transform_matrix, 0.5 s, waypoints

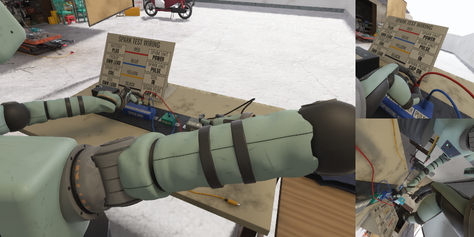R 409 -425 181, 92 31 -26, -32 95 0, 36, tips 12 15 104, 18 64 105, 3 64 105. L 685 -161 75, 32 -81 -50, -93 -36 0, 2, tips 14 -28 90, 17 -47 91, 6 -38 52. Base. Camera -166 -334 572, 82 2 -57, 3 -100 1
right matrix: -0.245 -0.320 0.915 0.409 -0.080 0.948 0.309 -0.425 -0.966 0.003 -0.258 0.181; gripper: 0.036; thumb: 0.012 0.015 0.104; index: 0.018 0.064 0.105; middle: 0.003 0.064 0.105
left matrix: 0.178 -0.932 0.317 0.685 -0.465 -0.363 -0.808 -0.161 0.867 -0.003 -0.498 0.075; gripper: 0.002; thumb: 0.014 -0.028 0.090; index: 0.017 -0.047 0.091; middle: 0.006 -0.038 0.052
base: 0.000 0.000 0.000

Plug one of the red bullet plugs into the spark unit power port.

right thumb: 0.012 0.014 0.104
left matrix: 0.178 -0.932 0.317 0.686 -0.465 -0.363 -0.807 -0.162 0.867 -0.004 -0.498 0.076; gripper: 0.000; thumb: 0.016 -0.037 0.087; index: 0.017 -0.037 0.085
